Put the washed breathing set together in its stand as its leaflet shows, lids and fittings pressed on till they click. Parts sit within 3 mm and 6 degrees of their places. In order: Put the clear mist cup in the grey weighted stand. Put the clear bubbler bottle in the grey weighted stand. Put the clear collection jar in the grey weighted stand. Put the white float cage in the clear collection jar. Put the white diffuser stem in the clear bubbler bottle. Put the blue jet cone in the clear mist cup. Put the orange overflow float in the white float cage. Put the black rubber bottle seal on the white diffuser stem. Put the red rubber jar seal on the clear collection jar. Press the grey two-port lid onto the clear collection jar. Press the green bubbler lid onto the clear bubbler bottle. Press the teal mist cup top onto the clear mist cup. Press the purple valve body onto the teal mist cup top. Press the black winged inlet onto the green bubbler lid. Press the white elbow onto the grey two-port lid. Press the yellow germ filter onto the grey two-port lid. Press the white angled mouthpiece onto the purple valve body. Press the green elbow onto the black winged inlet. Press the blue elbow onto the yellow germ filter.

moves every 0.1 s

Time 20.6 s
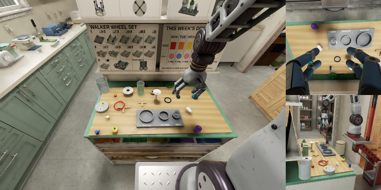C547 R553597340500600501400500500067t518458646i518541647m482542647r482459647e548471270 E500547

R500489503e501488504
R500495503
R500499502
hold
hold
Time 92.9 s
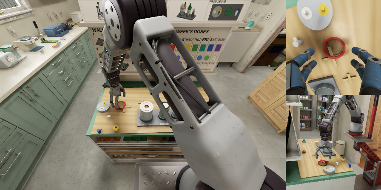C547 R454647368500600500526500597093t518445647i518554647m482555647r482446647e494515315 E500547

R499512501
hold
hold
hold
R500504500
R499510500
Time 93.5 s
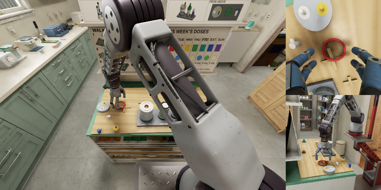C547 R454649368500600500526500597093t518445647i518554647m482555647r482446647e493518316 E500547

R498516501
R498520501
R499519500
R500515500
R500511500
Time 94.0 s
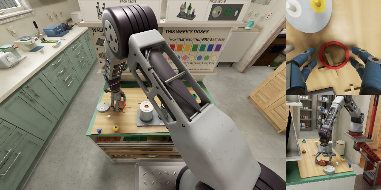C547 R453658368500600500526500597093t518445647i518554647m482555647r482446647e490524319 E500547

R500508500
hold
R500503500i500501500
hold
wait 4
R500497500i500502499
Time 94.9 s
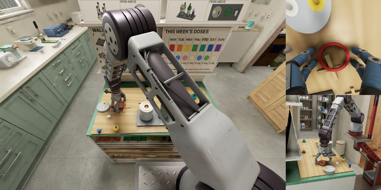C547 R453659368500600500526500597093t518445647i518554647m482555647r482446647e490525319 E500547

R500491500r500499500
R500482500i500501500
R500478500
R500479500i500499501
R500485500i500499500r500501500
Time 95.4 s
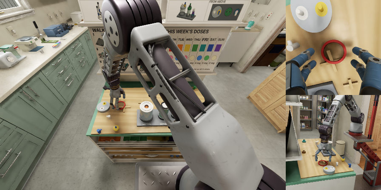C547 R453650368500600500526500597094t518445647i518555647m482555647r482445647e492519317 E500547

R500492500
hold
hold
R500499500
R500498500
hold
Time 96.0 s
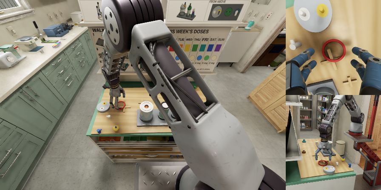C547 R453648368500600500526500597094t518445647i518555646m482555647r482446647e492518316 E500547

hold
hold
R500505500
R500510500
R500516500
R500520500
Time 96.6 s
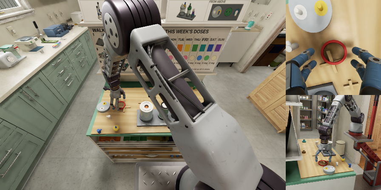C547 R453652368500600500526500597094t518445647i518555646m482555647r482446647e492520317 E500547

R500519500
R500515500
R500511500
R500508500
hold
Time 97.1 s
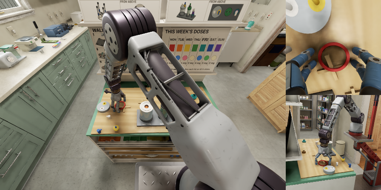C547 R453660369500600500526500597094t518445647i518555646m482555647r482446646e490525319 E500547

hold
Rt500501500i500498500m500498500r500502500
Rt500505500i500494500m500495500r500506500
hold
R500501500i500494500m500495500
Ri500494500m500494500r500506500
Rt500501499i500494500m500494500r500506500
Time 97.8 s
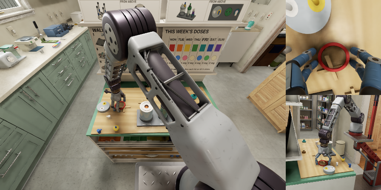C547 R453660369500600500526500597083t518450647i518549646m482551646r482450646e490525319 E500547

Rt500502499i500494500m500494500r500506500
R501502499t500503500i500494501m500494501r500506501
Rt500503501i500494501m500494501r500506501
Rt500504500i500494500m500494500
Ri500495500m500495500r500501500
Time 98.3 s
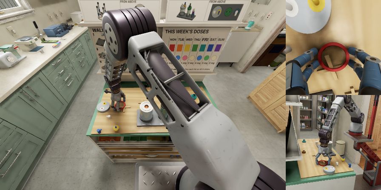C547 R453659369500600500526500597075t518453647i518544647m482546647r482455647e490525319 E500547

Rt500503500i500501500m500501500
R500502499t500505500i500501500m500501500
hold
Rt500501500i500497500m500497500r500502500
Rt500503500i500490500m500490500r500508500
Rt500506499i500486499m500486499r500512499
Ri500487499m500487499
R500499500i500489499m500489499
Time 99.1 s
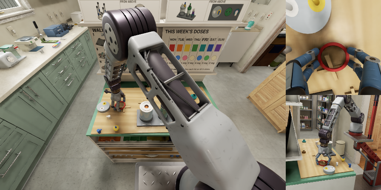C547 R453659369500600500526500597068t518458646i518542646m482544646r482456646e490525319 E500547

R501494500t500506500r500511500
R502486499
R508475496
R514465493500500501500
R524459488500500502500
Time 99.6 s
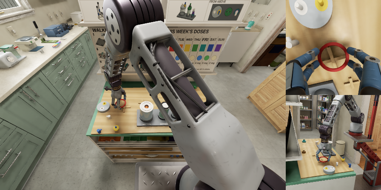C547 R457649367499600500526500597067t518458647i518541646m482543646r482455647e494516316 E500547

R532458484500500503500
R538461481499500503500
R540464480499500503500
R542467479499500504500
R544469478499500504500
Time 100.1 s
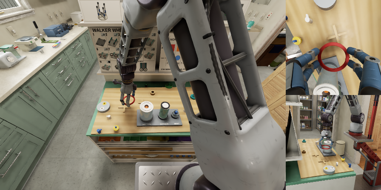C547 R476629357492600500526502597067t518458647i518541646m482543646r482455647e511494304 E500547

R546474478500500503500
R547478477500500503500
R545488478499499503500
R540498480
R527508486499500501500
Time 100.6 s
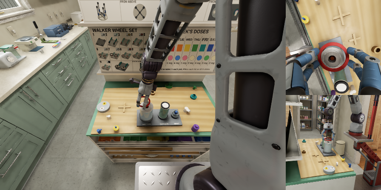C547 R500620346486599500525503597067t518458647i518541646m482543646r482455647e528482293 E500547

R514512493
R505510498
R501504499500500499500
hold
hold
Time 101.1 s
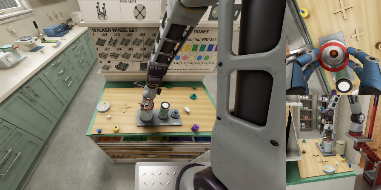C547 R504624344486599500525504597067t518458647i518541646m482543646r482455647e529483295 E500547

R499503501
R498507502
R498508501
R499506500499499499500
R499506500
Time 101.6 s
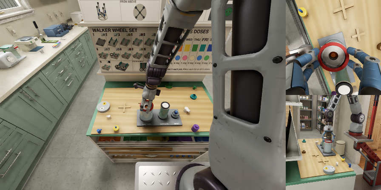C547 R503627344487599499524504597067t518458647i518541646m482543646r482455647e528484297 E500547

R500505500500500500500
R500503500
hold
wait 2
Rt500503500i500495500m500495500r500506500
Rt500499500i500499500m500499500r500500501
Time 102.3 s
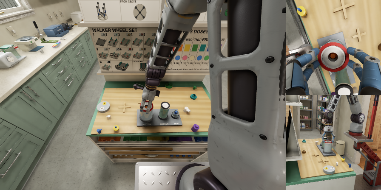C547 R503628344487599499524504597068t519458647i518541646m482543646r482455647e527485298 E500547

Ri500501500m500501500r500499500
hold
Rt500499500i500501500m500501500r500500499
Ri500501500m500501500r500499500
Rt500495500i500506500m500505500r500495500
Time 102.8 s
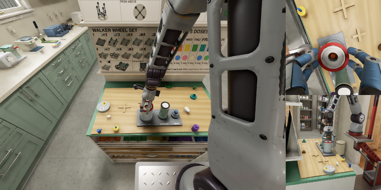C547 R503628344487599499524504597072t519456647i518543646m482545646r482453647e527485298 E500547

Rt500492500i500510500m500508500r500492500
Rt500492500
Rr500496500
Rr500499500
Rr500501500
hold
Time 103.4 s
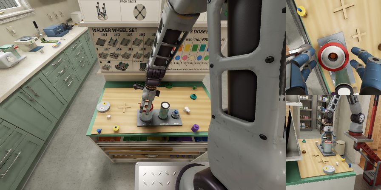C547 R503628344487599499524504597090t519447647i518553647m482553646r482446647e527485298 E500547

hold
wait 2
R497494501t500497500i500503500m500504500r500497500
R491488502500499500500t500493500i500507500m500507500r500494500
R477486506500495500500r500494500
R464490510500490499500
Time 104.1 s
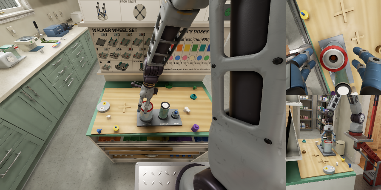C547 R498624345487599499521504598101t519441647i518558647m482558646r482442647e526484296 E500547

R453498512500483498500
R447504514501477497500
R445509515501475497500
R445512514501475498500
R446515514501475498500
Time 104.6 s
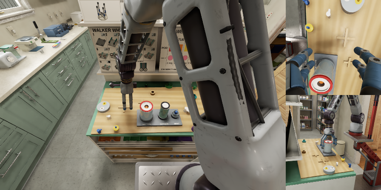C547 R474626352493600496486503599103t519440647i518559647m482559646r482441647e509493302 E500547

R446516513502475498500
R447518513502475498500
R447520513502475499500
R448521514502474499500
R449522513503475499500
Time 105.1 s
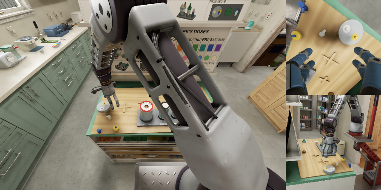C547 R442636359499600497439502579104t519440647i518559647m482559646r482441647e490511308 E500547

R454523511503480499500
R461522510502486500500
R473519507501492501500
R485515504501496501500
R493508502
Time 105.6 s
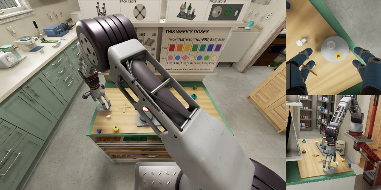C547 R425647364501600500422500562104t519440647i518559647m482559646r482441647e478527310 E500547

hold
hold
hold
R501504500
R500509499
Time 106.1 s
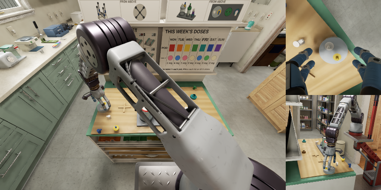C547 R424649364500600500422500562104t519440647i518559647m482559646r482441647e478528311 E500547

R500516499
R500518499500499500500
R500517500
R500514500
R500510500
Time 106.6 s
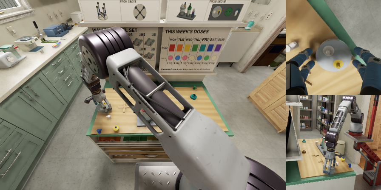C547 R424656363500600500421500562104t519440647i518559647m482559646r482441647e476533312 E500547

R500508500
hold
hold
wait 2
Rt500503500i500498500m500497500r500501500
R500499500t500506500i500495500m500494500r500505500
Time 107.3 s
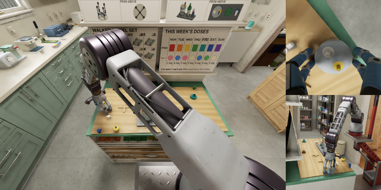C547 R424658364500600500421500562103t519441647i518559647m482559646r482441647e476535313 E500547

Rt500509500i500491500m500491500r500508500
Rt500510500i500489500m500494500r500510500
Ri500495500m500494500r500505500
Ri500496500m500495500r500505500
Rt500497500i500493500m500492500r500506500
Rt500507500i500478499m500479499r500520499
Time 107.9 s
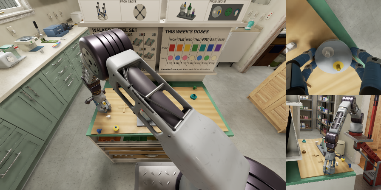C547 R424658364500600500421500562082t519451647i518549646m482550646r482450647e476535313 E500547

R500499500t500518499i500467495m500467496r500533496
R501492500t500522498i500467494m500467495r500537494
R503482499500501500500t500520499i500470495m500470496r500535495
R514470496500505500500t500514500i500476497m500476498r500530497
R526462493500511500500t499510500i500482498m500482499r500523498
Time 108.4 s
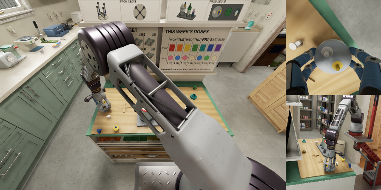C547 R427651363500600500423500564078t519451647i518545647m482546646r482451647e478528311 E500547

R538460490500519500500t499506500i500487499m500487499r500518499
R545463488500527499500t499504501i500489500m500489500r500515500
R551466487499531499500t500503500i500491500m500491500r500514500
R552468487499531499500t500504500m500491500r500513500
R554471487500531499500t500507500i500487499m500487499r500518499
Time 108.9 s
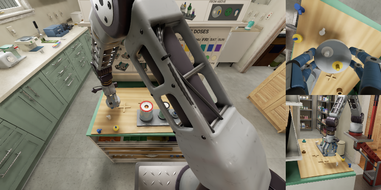C547 R448633357500600500456500590080t519450647i518546647m482547647r482450647e495504304 E500547

R555474486500532499500t500509500i500484499m500484499r500521499
R556476485499532499500i500483499
R556478485499531499500i500484499
R558481485500531499500i500485499m500485499r500519499
R558485485500531499500t500508500
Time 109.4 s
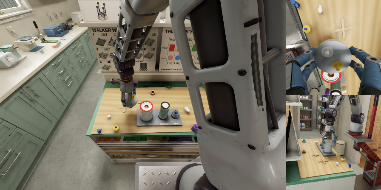C547 R481619349501600500519500598079t519451647i518546647m482547647r482451647e514487295 E500547

R555493486499526500500t499507500i500486499m500486499r500518499
R548501487499520500500
R533509492500512499500
R518512495
R507510498500501499500
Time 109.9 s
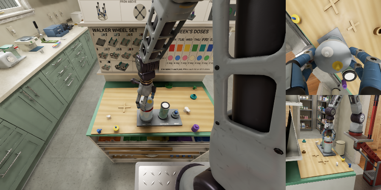C547 R503621344500600499548501588079t518451647i518546647m482547647r482451647e525482292 E500547

R502503499
R500500500i500487499m500487499r500517499
hold
hold
R500502501
R500504501t500506500
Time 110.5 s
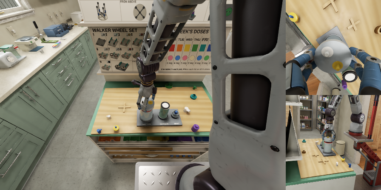C547 R503622344501600499549500587079t518451647i518546647m482547646r482451647e525483293 E500547

R501505501
R501505501499501500500
R500505501
R500505500500500500500
R500505500
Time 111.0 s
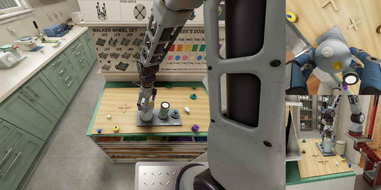C547 R504625344501600499549501587079t519451647i518546647m482547646r482451647e524484296 E500547

R500505500
R500505500
R500505500
R500505500
R500505500
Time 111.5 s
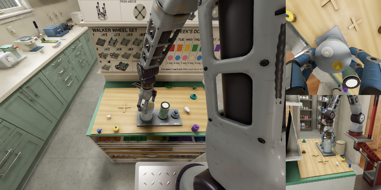C547 R503628344501600499549501587079t519451647i518546647m482547646r482451647e523486298 E500547

R500505500
R500505500
R500505500
R500506500
R500507500i500488500m500489500r500516500
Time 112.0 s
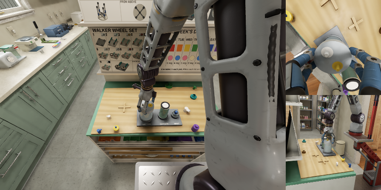C547 R503630344501600499549501587079t519451647i518546646m482546646r482450646e523487299 E500547

R500509499t500505500i500490500m500490500r500515500
Ri500491500m500491500r500514500
Rt500503500i500489500m500489500r500513500
R500504499i500489500
R500502500i500490500
R500500499m500490500
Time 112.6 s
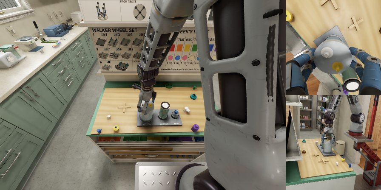C547 R504630344501600499549501587080t519450647i518546646m482547646r482450646e522487299 E500547

R500498499
Ri500489500m500489500
Rt500504500m500488500r500514500
Ri500488500r500515500
Rt500505501m500488500r500516500
Ri500487500m500487500
Ri500490500m500490500r500513500
Rt500502500i500496500m500496500r500505500
R500499500t500500499i500501500m500501500r500500499
Rt500499499r500499500
Ri500501500m500501500
